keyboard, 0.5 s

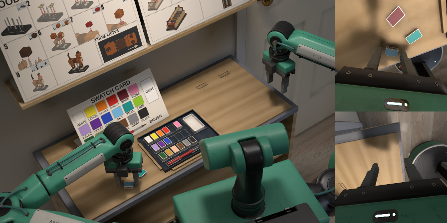R 279 1211 1350, 0 100 -1, 55 -1 -84, 60. L -232 1299 1028, 0 100 0, 100 0 -5, 44. Base. Camera 1331, -6 70 72, 100 8 0

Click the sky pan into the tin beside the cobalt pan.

L> f4 x26
